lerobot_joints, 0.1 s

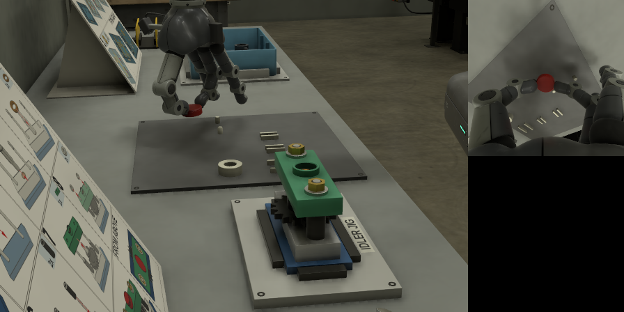R joints -22 32 -40 105 9 62 71, 584 -84 910, 1 1 -100, -46 -89 -1, 28, tips 0 -28 158, 30 105 171, 0 24 159, -30 109 169. Torso joints 696. Camera 372 994 1231, 12 -93 -35, -99 -12 -2
{"j1.pos": -22.2, "j2.pos": 31.6, "j3.pos": -40.2, "j4.pos": 104.7, "j5.pos": 9.3, "j6.pos": 61.9, "j7.pos": 71.1, "grip.pos": 19, "thumb_x.pos": 0.0, "thumb_y.pos": -27.7, "thumb_z.pos": 157.8, "index_x.pos": 30.3, "index_y.pos": 105.3, "index_z.pos": 171.0, "middle_x.pos": 0.0, "middle_y.pos": 23.9, "middle_z.pos": 159.4, "ring_x.pos": -30.3, "ring_y.pos": 108.6, "ring_z.pos": 169.5, "t1.pos": 695.8}

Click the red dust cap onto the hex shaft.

{"j1.pos": -29.6, "j2.pos": 26.5, "j3.pos": -42.3, "j4.pos": 109.7, "j5.pos": 7.5, "j6.pos": 60.8, "j7.pos": 78.2, "grip.pos": 9, "thumb_x.pos": 0.0, "thumb_y.pos": -22.4, "thumb_z.pos": 155.5, "index_x.pos": 30.3, "index_y.pos": 99.1, "index_z.pos": 174.9, "middle_x.pos": 0.0, "middle_y.pos": 17.6, "middle_z.pos": 157.0, "ring_x.pos": -30.3, "ring_y.pos": 102.6, "ring_z.pos": 173.5, "t1.pos": 695.8}
